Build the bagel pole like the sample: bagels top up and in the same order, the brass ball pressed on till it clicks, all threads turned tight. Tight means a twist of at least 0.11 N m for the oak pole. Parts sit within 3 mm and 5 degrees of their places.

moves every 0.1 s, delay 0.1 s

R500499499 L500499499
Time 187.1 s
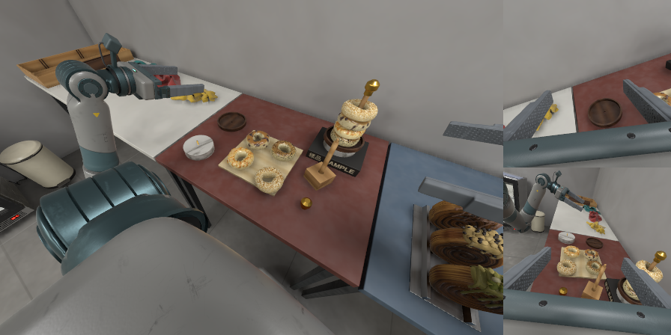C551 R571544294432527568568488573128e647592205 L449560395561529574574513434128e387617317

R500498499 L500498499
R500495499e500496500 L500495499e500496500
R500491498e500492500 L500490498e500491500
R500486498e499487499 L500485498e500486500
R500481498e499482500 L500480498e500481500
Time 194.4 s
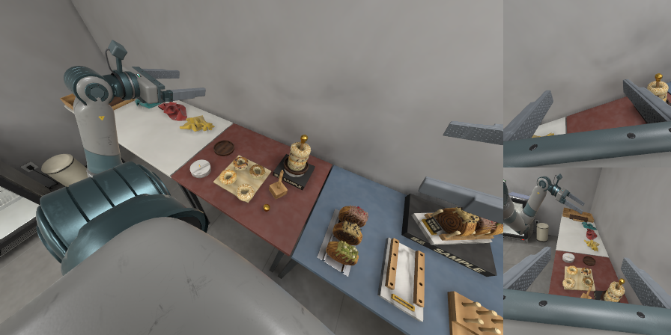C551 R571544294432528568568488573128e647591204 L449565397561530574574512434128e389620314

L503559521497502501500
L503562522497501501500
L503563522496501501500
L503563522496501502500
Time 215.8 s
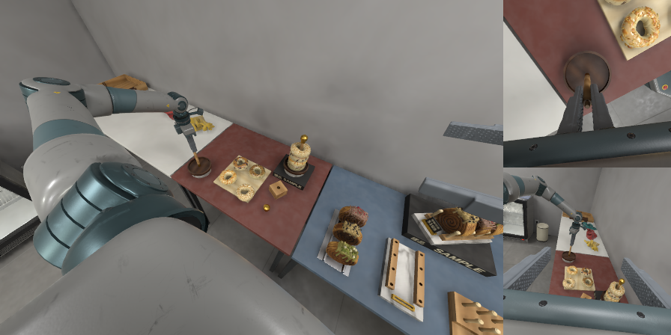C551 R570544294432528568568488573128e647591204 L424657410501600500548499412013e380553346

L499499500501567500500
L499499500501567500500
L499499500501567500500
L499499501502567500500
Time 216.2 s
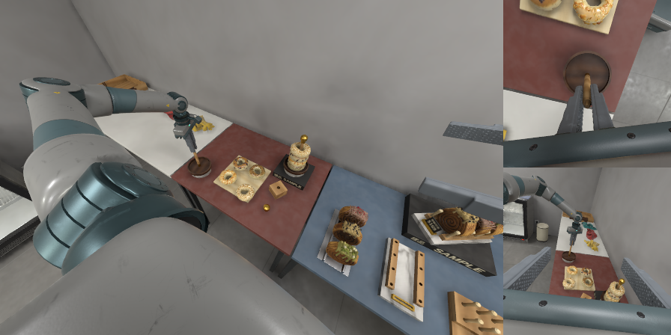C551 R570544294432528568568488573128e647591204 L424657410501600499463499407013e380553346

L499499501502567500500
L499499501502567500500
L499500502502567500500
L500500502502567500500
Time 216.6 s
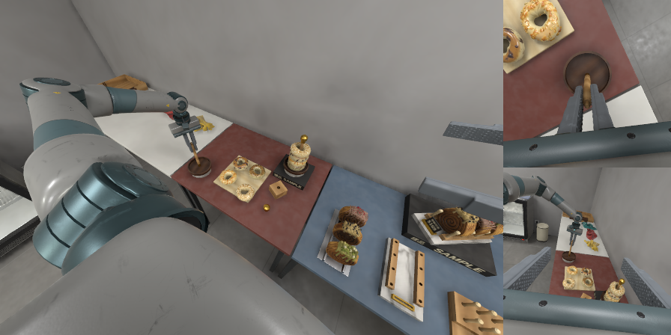C551 R570544294432528568568488573128e647591204 L424657409500600498408500460013e380553347

L500500502502567500500
L500500502502563499500
L500500502502545499500
L501500501502524499500
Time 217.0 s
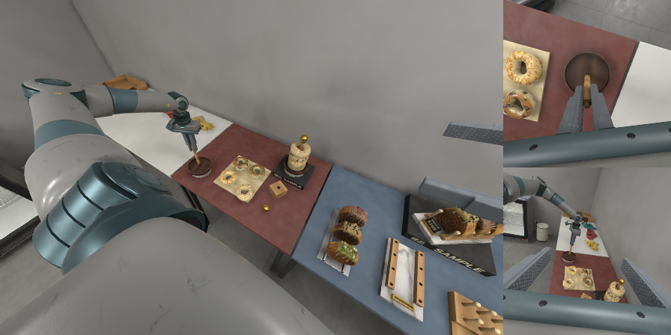C550 R571544294432528568568488573128e647591204 L424657410500600498403500525013e381554347

L501500501
hold
hold
hold
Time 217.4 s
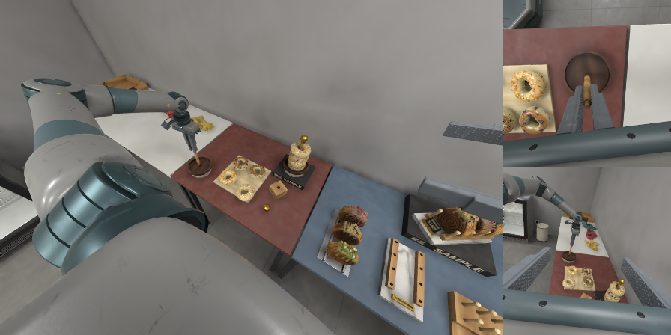C550 R571544294432528568568488573128e647591204 L424657410500600498411501545013e380554347

L500499499500500500500
hold
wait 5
L500498499
L500499499500500500510
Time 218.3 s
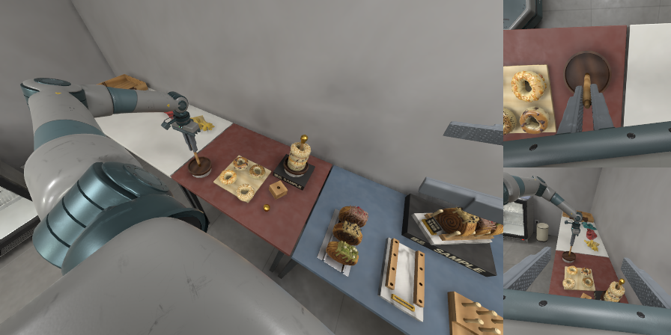C551 R571544294432528568568488573128e647591204 L424657409500600498411501546013e380554346

hold
hold
hold
L500498498501495500500
L500499499502478500500
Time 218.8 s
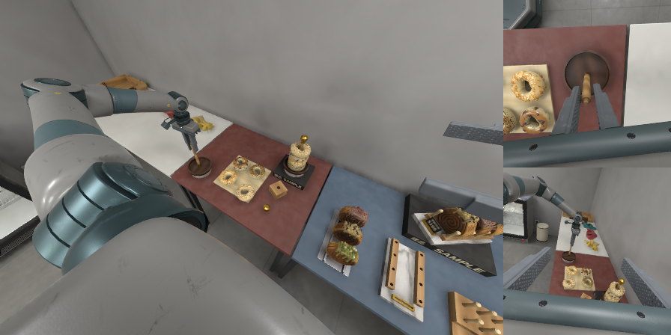C551 R570544294432528568568488573128e647591204 L424657409500600498411501546023e380554346

L500499500502459500500
L500500500501443500500
L500499500500436500500
L501499499500433500500
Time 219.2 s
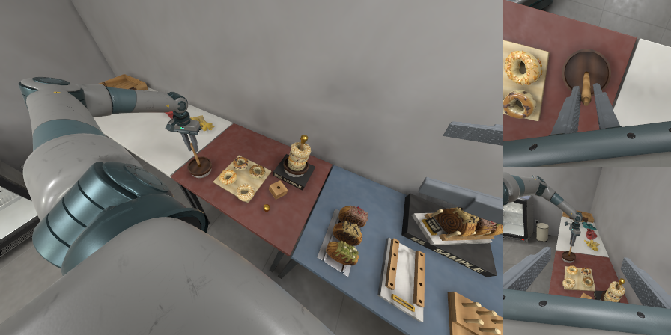C551 R570544294432528568568488573128e647591204 L424657410500600500400500510023e380553346

L501499499500432500500
L500498499500432500500
L500498499500432500500
L500498499500432500500
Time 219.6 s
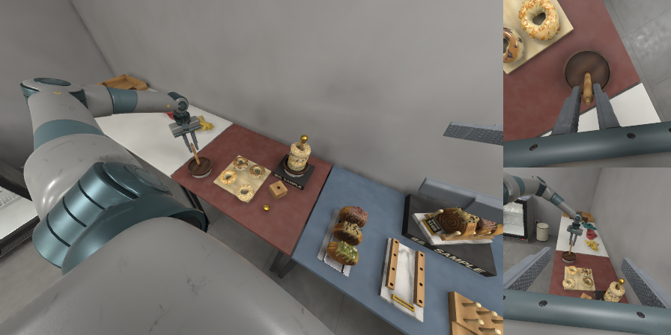C551 R570544294432528568568488573128e647591204 L424657410500600500429500429023e380554346

L500499498501432500500
L500499498501432500500
L500498498500432500500
L500498498500432499500
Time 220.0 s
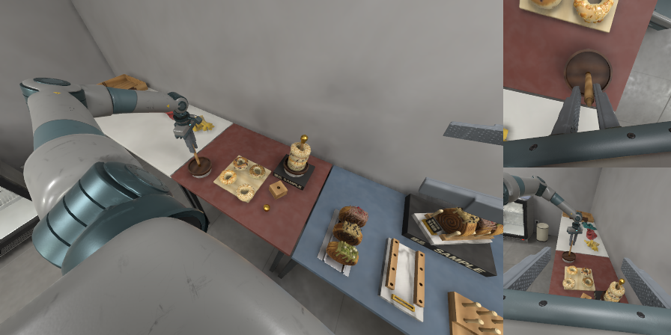C551 R570544294432528568568488573128e647591204 L424657410500600500491500400023e380553346

L500498499500432500500
L500499499500432500500
L500499499500432500500
L500499498500432500500
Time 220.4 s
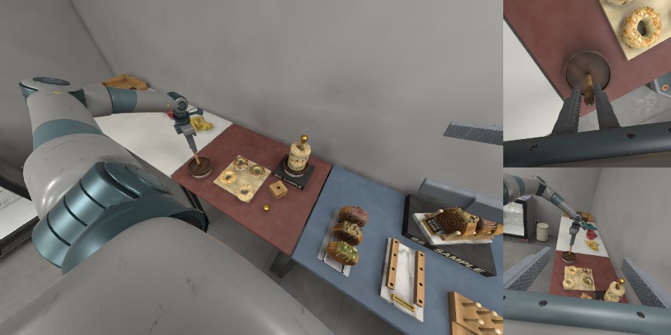C551 R570544294432528568568488573128e647591204 L424657410500600500572500430023e380553346

L500498498500432500500
L500498498500432500500
L500498499500432500500
L500499499500432500500
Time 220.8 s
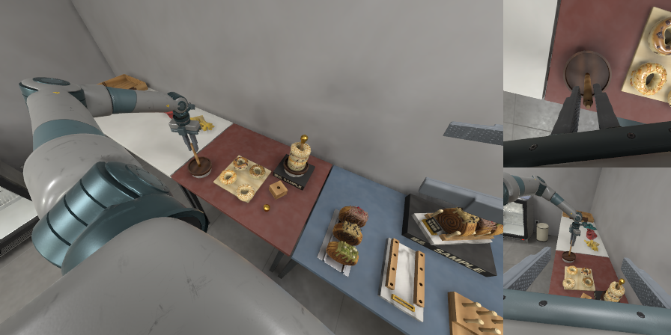C551 R570544294432528568568488573128e647591204 L424657410500600500600500502023e380553346

L500499499500432500500
L500499498500432500500
L500498498500432500500
L500498498500432500500
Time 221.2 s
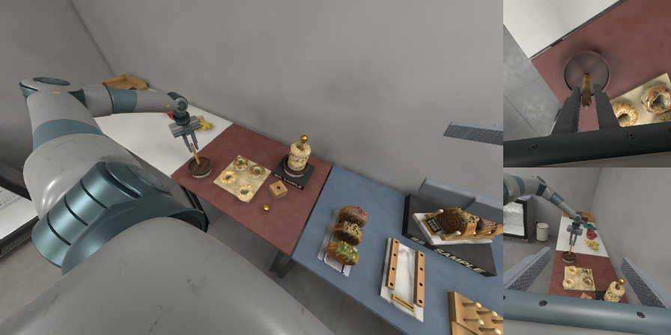C551 R570544294432528568568488573128e647591204 L424657410501600500576500565023e380553346

L500498499500435500500
L500498499500452500500
L500499499500473500500
hold
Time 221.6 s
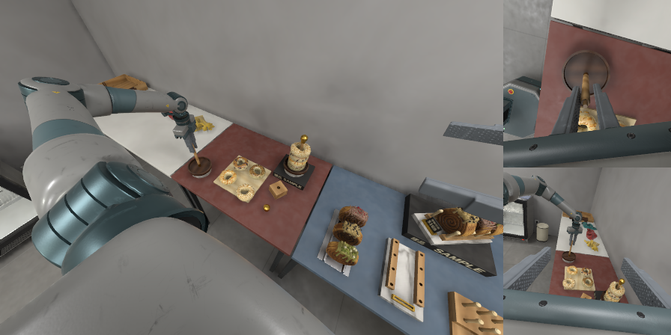C551 R570544294432528568568488573128e647591204 L424657410501600500508500600023e380553346

L500499498
hold
hold
L500498498500500500476
hold
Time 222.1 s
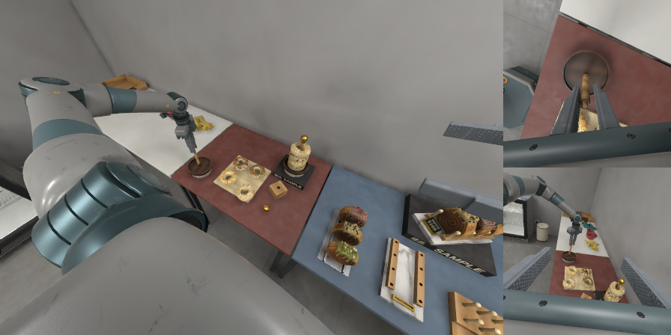C551 R570544294432528568568488573128e647591204 L424657410500600500503500600023e380553346

hold
hold
L500498500500510500500
L500498500500531500500
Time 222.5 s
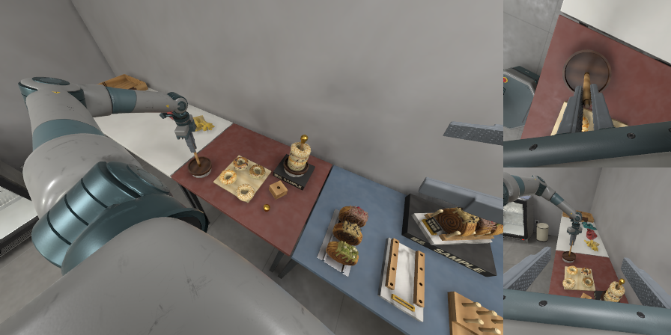C551 R571544294432528568568488573128e647591204 L424657410501600500503500600014e380553346

L501498500501551500500
L500498500501563500500
L500498500501567500500
L500498500501568500500
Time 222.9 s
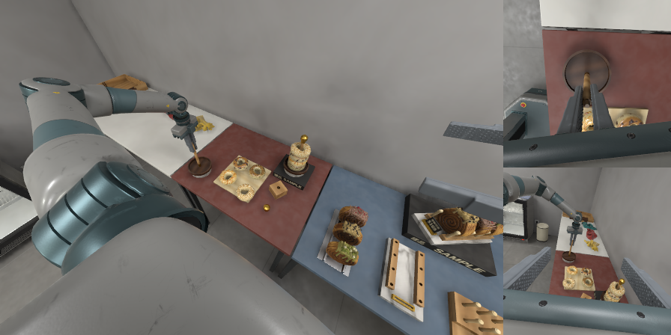C551 R571544294432528568568488573128e647591204 L424657410500600500556500583014e380553346

L500498500501568500500
L500498500501569500500
L500498500501569500500
L500498500501569500500
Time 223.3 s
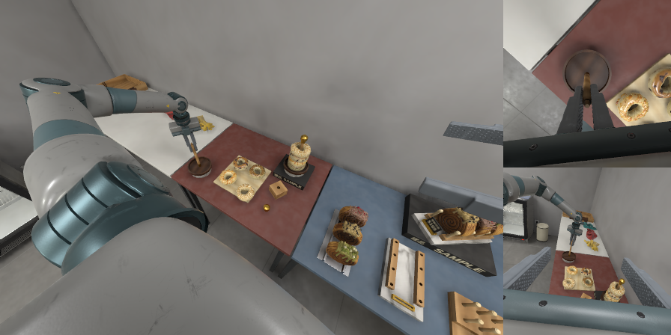C551 R571544294432528568568488573128e647591204 L424657410500600499596500528014e380553346

L500498500501568500500
L500498500501568500500
L500498500501568500500
L500498500501569500500
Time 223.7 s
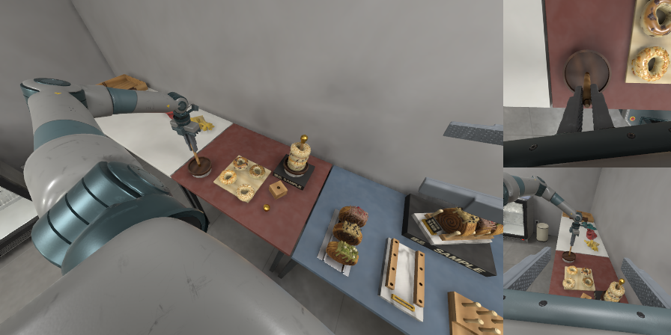C551 R570544294432528568568488573128e647591204 L424657410500600499582500443014e380554346

L500498500501569499500
L499498500501568499500
L499498500501568499500
L500498500501568500500
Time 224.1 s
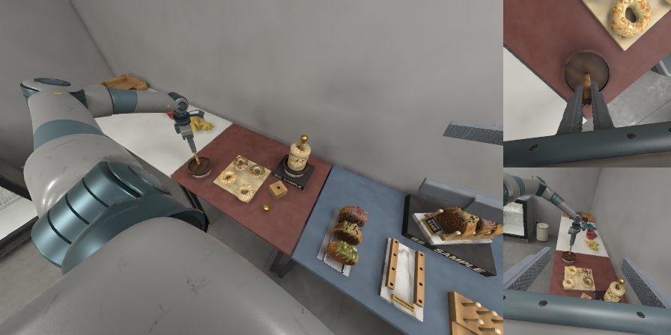C551 R570544294432528568568488573128e647591204 L424657410500600500527500404014e380554346

L500498499501568500500
L500498499501568500500
L499498499500568500500
L499498499500568500500
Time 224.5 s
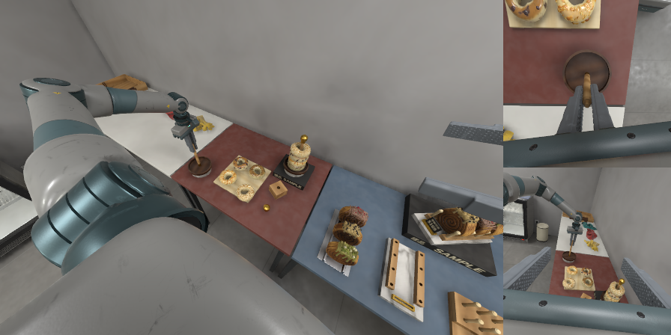C551 R570544294432528568568488573128e647591204 L424657410500600500450500413014e380553346

L499498499500568500500
L499498499500568500500
L500498499500568500500
L500498499500568500500
